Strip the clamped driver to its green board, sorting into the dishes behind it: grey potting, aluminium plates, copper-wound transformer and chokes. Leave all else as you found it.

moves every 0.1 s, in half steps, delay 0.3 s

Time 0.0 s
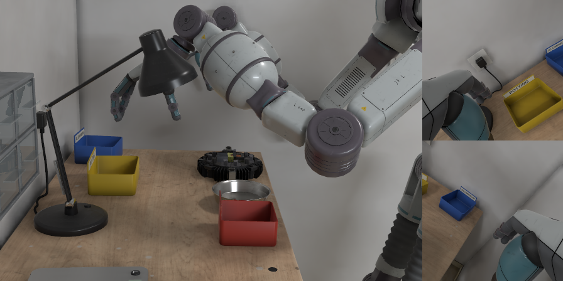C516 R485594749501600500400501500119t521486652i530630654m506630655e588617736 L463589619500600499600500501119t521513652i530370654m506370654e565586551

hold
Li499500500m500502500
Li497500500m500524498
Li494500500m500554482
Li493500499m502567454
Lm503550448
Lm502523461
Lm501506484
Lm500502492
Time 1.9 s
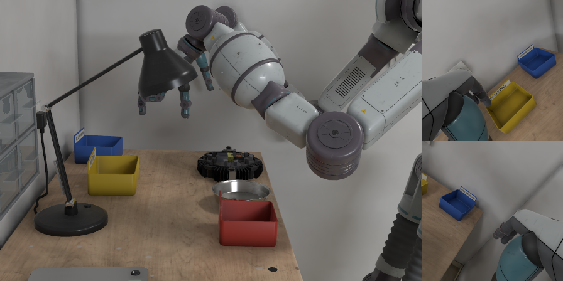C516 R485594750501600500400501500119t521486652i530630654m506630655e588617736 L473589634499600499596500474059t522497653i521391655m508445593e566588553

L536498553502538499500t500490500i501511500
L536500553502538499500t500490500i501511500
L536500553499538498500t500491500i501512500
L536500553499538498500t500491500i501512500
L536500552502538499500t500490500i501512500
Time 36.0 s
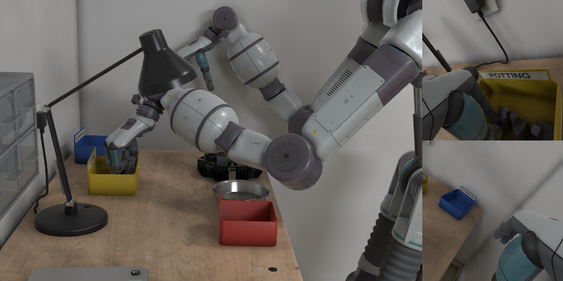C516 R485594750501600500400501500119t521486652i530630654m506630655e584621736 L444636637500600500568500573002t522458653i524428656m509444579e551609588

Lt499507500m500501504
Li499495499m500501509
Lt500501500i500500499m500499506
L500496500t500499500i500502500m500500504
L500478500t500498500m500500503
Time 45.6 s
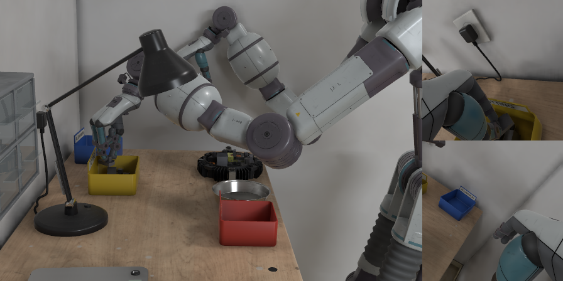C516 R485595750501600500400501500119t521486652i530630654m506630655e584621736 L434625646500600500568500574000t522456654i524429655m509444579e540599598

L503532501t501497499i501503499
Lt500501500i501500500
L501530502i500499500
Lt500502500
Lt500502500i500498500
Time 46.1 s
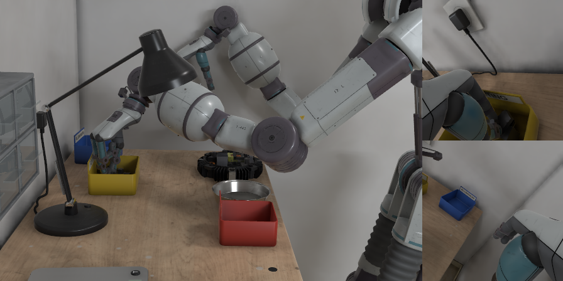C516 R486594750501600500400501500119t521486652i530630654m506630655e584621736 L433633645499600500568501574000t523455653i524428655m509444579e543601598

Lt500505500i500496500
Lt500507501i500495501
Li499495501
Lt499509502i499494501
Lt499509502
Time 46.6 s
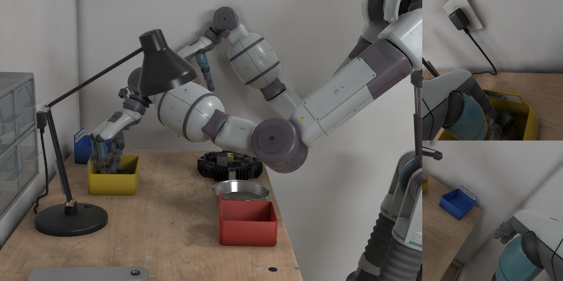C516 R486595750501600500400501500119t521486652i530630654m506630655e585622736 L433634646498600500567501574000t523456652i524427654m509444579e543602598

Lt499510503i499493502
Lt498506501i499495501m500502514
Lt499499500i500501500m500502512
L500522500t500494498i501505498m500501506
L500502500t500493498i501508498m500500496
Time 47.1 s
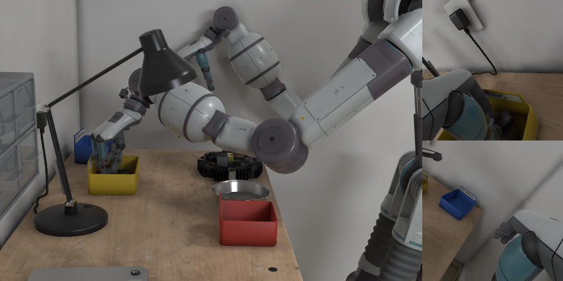C516 R486594750501600500400501500119t521486652i530630654m506630655e584622736 L433634646498600500568501574001t522457652i524427654m509444579e543602598

L501476502t500493498m500500497
L512440505501502496500t500496499i501505499m500501500
L528414508499508498500t500501500i500499500m500500503
L550438513500520500500t500505501i500496501e509502468
L564476517499532498500t500505501i499495501m500500503
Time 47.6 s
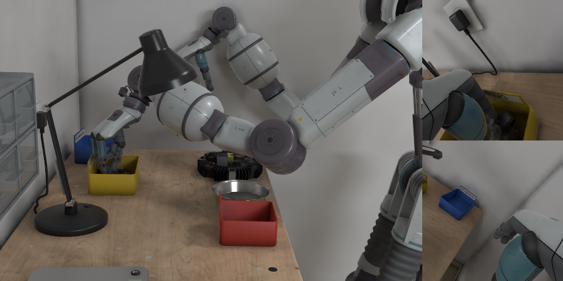C516 R484594750501600500400501500119t521486652i530630654m506630655e584622737 L434628646500600500568500573000t522456652i524427654m509446587e542601598

L562498516499536498500t500505501m500500503
L554500516501538497500t500502500
L553504514501538497500t500501500i499500500m500499502
L553502514501538497500i500501500
L553504514499538498500e525512452
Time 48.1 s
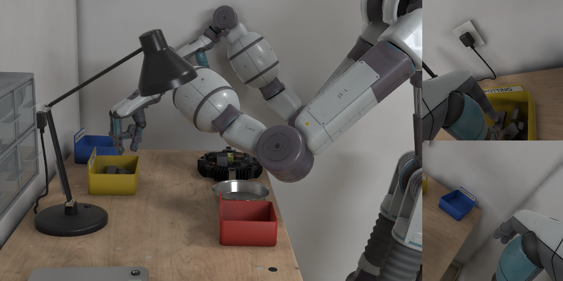C516 R485594750501600500400501500119t521486652i530630654m506630655e584621736 L447619650499600500583501555006t522461653i524423655m509446591e546604589

L553504514499538498500e523510453
L553506514501538497500e524510457
L551504515502538499500e524508457
L551502515502538499500
L553502514501536497500
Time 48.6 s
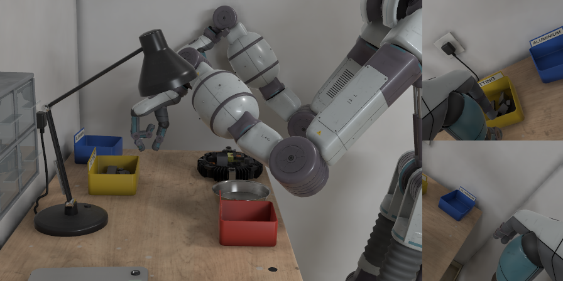C516 R485594750501600500400501500119t521486652i530630654m506630655e584621736 L462619654499600499597501523007t522461653i524423655m509446592e553608577

L553504514501536497500
L553504514501538497500
L550504513501538497500
L551502515502538499500
L553502514502538499500
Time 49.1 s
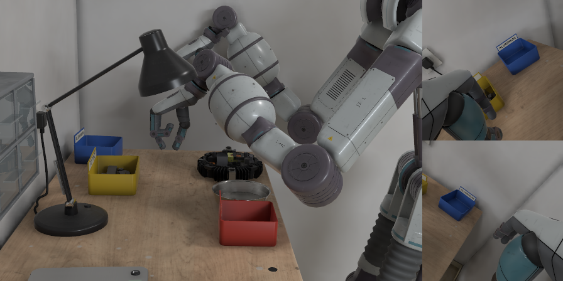C516 R485594750501600500400501500119t521486652i530630654m506630655e584621736 L477619658500600499599500485007t522461653i524423655m509446592e560610565

L553502514501538497500
L551502515501538497500
L551502515502538499500
L551502515500538500500
L551502515499538498500
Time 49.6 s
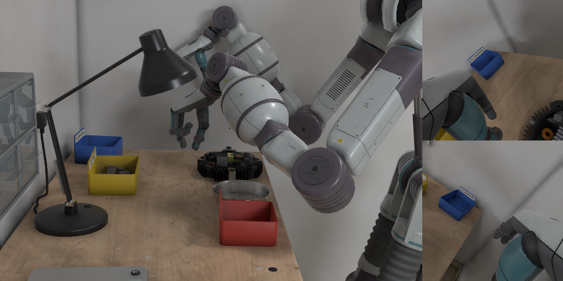C516 R485594750501600500400501500119t521486652i530630654m506630655e584621736 L491619662500600500588500452007t522461653i524423655m509446592e564609556

L551500515501538497500
L551500515501536497500
L551502515501538497500
L553502514501538497500
L551502515502538499500
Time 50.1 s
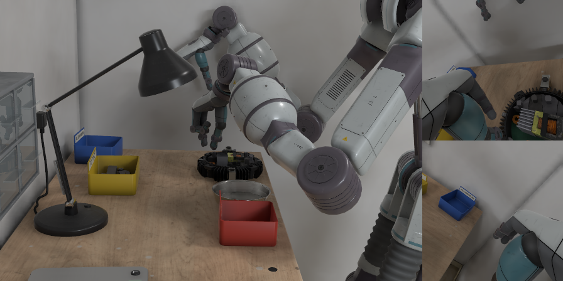C516 R485594750501600500400501500119t521486652i530630654m506630655e584621736 L503619666499600500568500427007t522461653i524423655m509446592e565607551

L551502515500538500500
L551502515499538498500
L551502515501536497500
L558508517501536497500
L565512519499536498500
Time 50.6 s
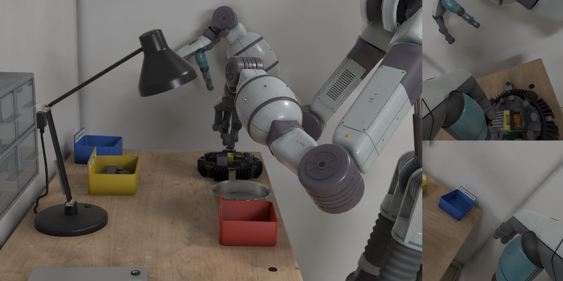C516 R485594750501600500400501500119t521486652i530630654m506630655e584621736 L518619670499600500539500408007t522461653i524423655m509446592e565604547

L556520518499524498500
L540528512499512498500
L521522506
hold
L500500500502500499500
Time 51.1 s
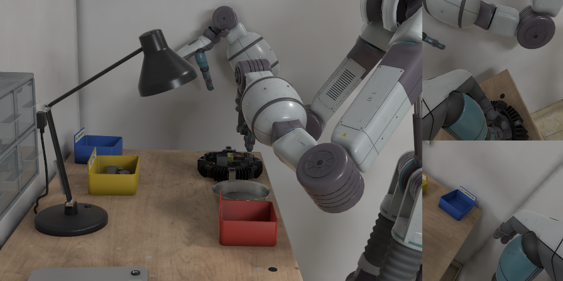C516 R485594750501600500400501500119t521486652i530630654m506630655e584621736 L533623674500600499511499401007t522461653i524423655m509446592e565605547

hold
hold
L499506498
L499514498
L499520498
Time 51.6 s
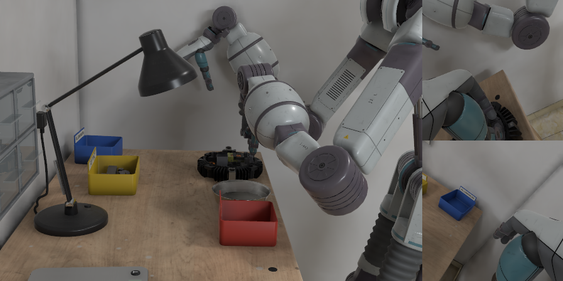C516 R485594750501600500400501500119t521486652i530630654m506630655e584621736 L534624675500600500510500401007t522461653i524423655m509446592e566605547

L500522500
L500520500
L500514500
hold
Li500502500
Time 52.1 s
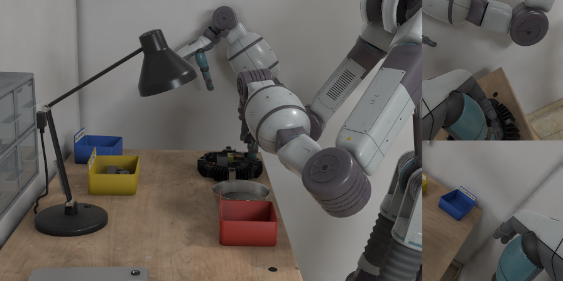C516 R485594750501600500400501500119t521486652i530630654m506630655e584621736 L534629674500600500510500401007t522461653i524423655m509446592e568606546

Lt500497500i501505500
hold
Li500501500
L498506501t500496500
Lt500495500
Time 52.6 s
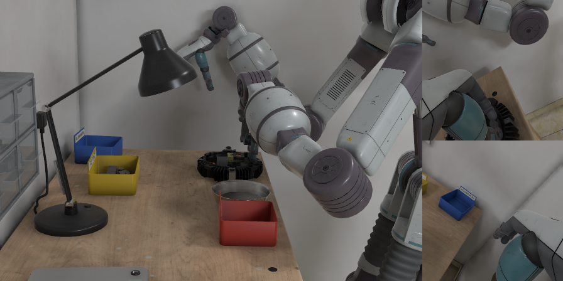C516 R485594750501600500400501500119t521486652i530630654m506630655e584621736 L534629674500600500510500401005t522461653i524425656m509446592e568606546

hold
Lt500494500
Lt499494500
Lt499494499
Lt499492499
Lt500496499i501502499
Lt501490497i502510497m500500499
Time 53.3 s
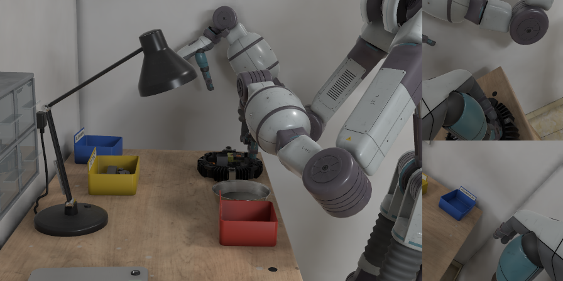C516 R485594750501600500400501500119t521486652i530630654m506630655e584621736 L534629674500600499510499401001t522456654i524424656m509446592e568606546

Lt502483494i503518494m500501496
Lt502476491i504523492
L501504502i503522492m500500496
L500500500m500500496
Lm500500496
L498496501m500500496
L498494501
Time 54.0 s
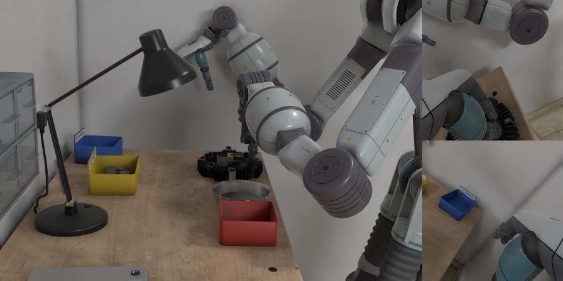C516 R485594750501600500400501500119t521486652i530630654m506630655e584621736 L534629674500600500510500401000t522455654i524427655m509446588e568606546

L498492501m500500496
L498488501
L499484503m500500496
L500486500
L502490499t503478492m500499498
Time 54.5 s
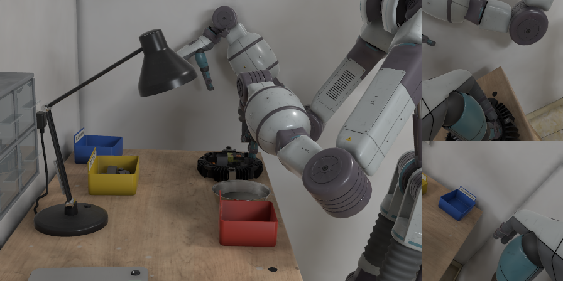C516 R485594750501600500400501500119t521486652i530630654m506630655e584621736 L534628674500600500510500401000t521454653i524426655m509446582e568606546

hold
hold
hold
L496478499t503479493i503520493m500499500
L482458497500496500500t503481494i503518494
